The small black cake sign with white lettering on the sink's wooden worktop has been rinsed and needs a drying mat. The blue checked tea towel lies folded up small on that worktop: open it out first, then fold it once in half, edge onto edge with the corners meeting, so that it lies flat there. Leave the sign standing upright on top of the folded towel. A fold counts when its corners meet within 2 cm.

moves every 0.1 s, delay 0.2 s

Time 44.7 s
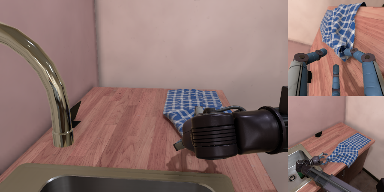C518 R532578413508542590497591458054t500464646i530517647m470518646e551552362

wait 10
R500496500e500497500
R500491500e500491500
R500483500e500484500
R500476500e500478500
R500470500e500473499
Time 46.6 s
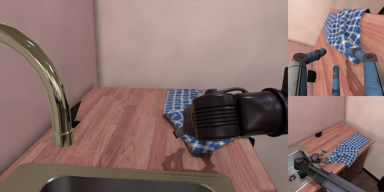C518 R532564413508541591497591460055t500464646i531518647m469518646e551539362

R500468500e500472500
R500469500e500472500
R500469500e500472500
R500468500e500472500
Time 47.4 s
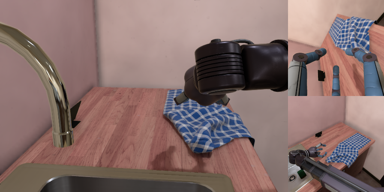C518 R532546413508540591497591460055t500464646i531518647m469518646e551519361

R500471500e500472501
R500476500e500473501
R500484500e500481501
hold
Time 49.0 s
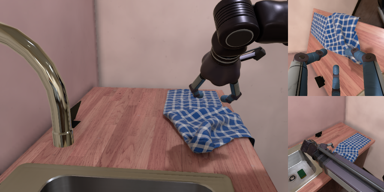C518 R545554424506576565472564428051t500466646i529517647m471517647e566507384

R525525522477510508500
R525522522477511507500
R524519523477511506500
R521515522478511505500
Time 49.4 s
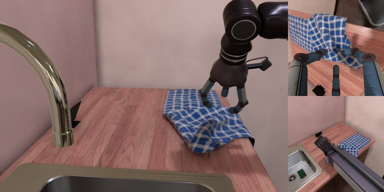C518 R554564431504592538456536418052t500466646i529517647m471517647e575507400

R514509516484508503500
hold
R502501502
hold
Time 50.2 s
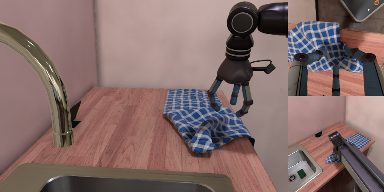C518 R559567436502598521447519417051t500467646i529517647m471517647e581507415

R519504531486507502500t500502500i498499500m502499500
R520502529486507502500t500507498i491495497m509494497
R518501523489506502500t500496502i506503503m494503503
R511500513493504501500m495503502
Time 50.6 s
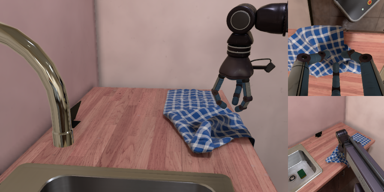C518 R566569446501600504440504420031t500474645i520512644m480511644e586507429

hold
Ri503502501
hold
hold
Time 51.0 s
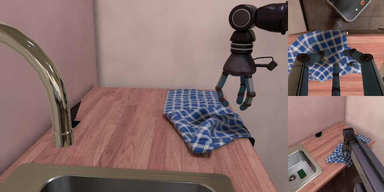C518 R568569448500600500438500421043t500470646i526515647m475515647e588507434

R500502500
R500509500e500509500
R500518500e501518500
R500526500e500524500
R500530500e500528500
R500529500e500528500
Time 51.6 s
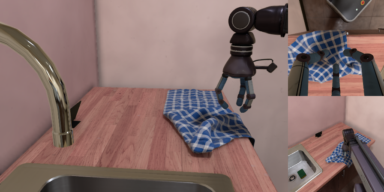C518 R568572448500600500438500421043t500470646i526515647m474515647e588512434

R500522500e500522500
hold
R500504500
hold
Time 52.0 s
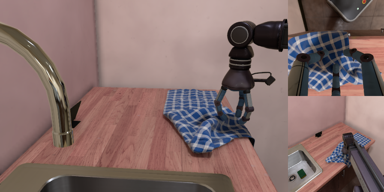C518 R568581448500600500438500421043t500470646i526515647m474515647e588520434

hold
R500502500
R500507500e500507500
R500514500e500515500
R500520500e500520500
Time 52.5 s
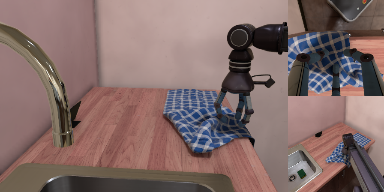C518 R568582448500600500438500421043t500470646i526515647m474515647e588521434

R500520500e500520500
R500514500e500514500
hold
hold
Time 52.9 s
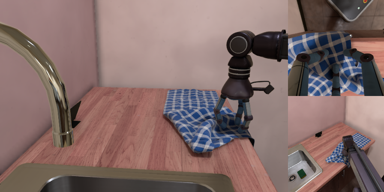C518 R568588448500600500438500421043t500470646i526515647m474515647e588527434

hold
hold
hold
Rt500501500i498499500m502499500
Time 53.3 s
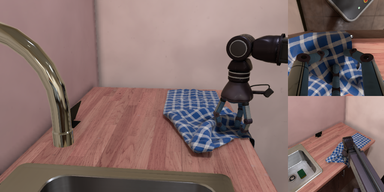C518 R568589448500600500438500421043t500470646i526515647m474515647e588527434

Rt500504500i496498500m505497500
hold
Rt500504500i495498500m505497500
Rt500504500i496497500m505497500
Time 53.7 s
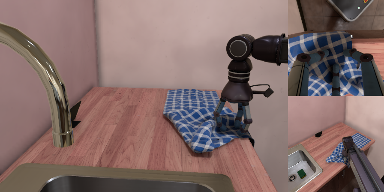C518 R568589448500600500438500421038t500473646i524514647m477514647e588527434

Rt500504500i496497500m505497500
Rt500504501i496497500m505497500
Rt500504501i495498500m505497500
Rt500505500i495498500m505497500
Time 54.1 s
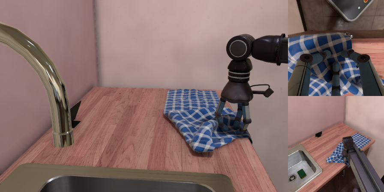C518 R568589448500600500438500421028t500477646i519511647m481511647e588527434

Rt500506500i495497500m506497500
Rt500506500i495497500m506497500
Rt500505500i495497500m506497500
Rt500506499i494497499m506497499
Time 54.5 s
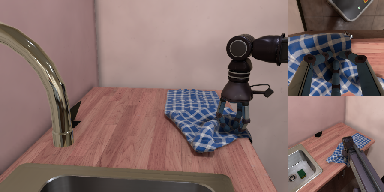C518 R568589448500600500438500421016t500484647i514508647m486508647e588527434

Rt500506499i494497499m502499499
Rt500506499i494497499
Rt500505500
Rt500505500i496498500
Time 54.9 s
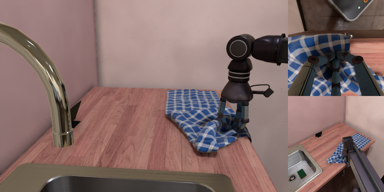C518 R568589448500600500438500421005t500490647i508504647m489506647e588527434

Rt500505500i495497500
Rt500501499i497498499
Rt500505497i494496496m506497497
Rt500508496i491494494m511494495
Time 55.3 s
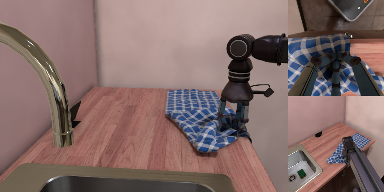C518 R568589448500600500438500421002t500493648i506504648m488506647e588527434

Rt500510496i489494493m513494494
hold
Rt500508496
hold
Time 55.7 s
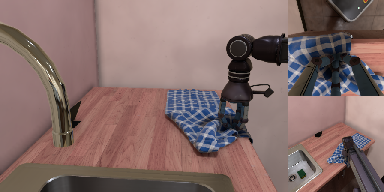C518 R568589448500600500438500421000t500495647i505505647m493504646e588527434

hold
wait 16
R500499500
R500493500e500493500
R500484500e500484500
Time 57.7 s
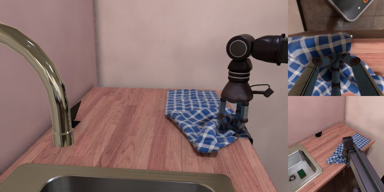C518 R568589448500600500438500421000t500495647i505505647m493504646e588527434

R500477500e500477500
R500476500e500476500
R500481500e500482500
R500490500
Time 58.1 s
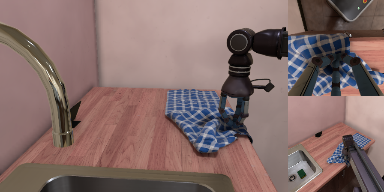C518 R568582448500600500438500421000t500495647i505505647m493504646e588521434

hold
hold
Rt500506497i492494496m506497497
Rt500503498i496496498m503499499
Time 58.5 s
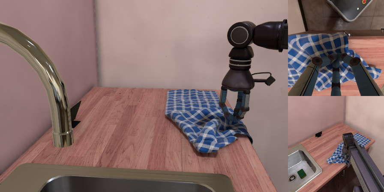C518 R568580448500600500438500421000t500495647i505505647m493504646e588518434

Ri496496497
hold
Rt500497499i501500498m498502499
Rt500483500i514507500m487508500
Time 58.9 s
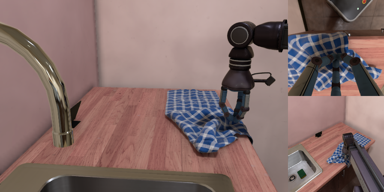C518 R568580448500600500438500421000t500494647i506505647m492504646e588519434

Rt500476500i523512500m479512501
Rt500476500i522512501m480511501
Ri514508500
hold
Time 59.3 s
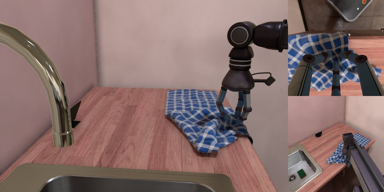C518 R568580448500600500438500421039t500472647i524514647m476514647e588519434

Rm498501500
Ri501500500
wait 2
R500498500
R500492500e500492500
R500485500e500485500
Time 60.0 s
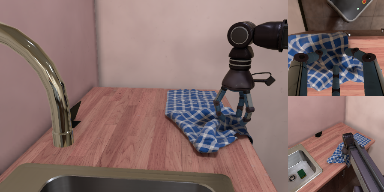C518 R568580448500600500438500421052t500465647i530517647m470517647e588518434

R500480500e500480500
R500481500e500481500
hold
hold
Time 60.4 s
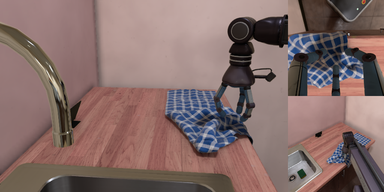C518 R568575448500600500438500421052t500465647i530517647m470517647e588513434

hold
R499500501500499500500
R498500506500495500500t500494500i505503500m495503500
R496500514500490500500t500492500i507504500m493505500
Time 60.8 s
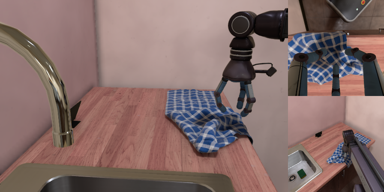C518 R568573448500600500439500421052t500465647i530517647m470517647e588512434

R493500523500484500500i507504500m493504500
R491500529500480500500
R492500529500480500500
R494500524500483500500
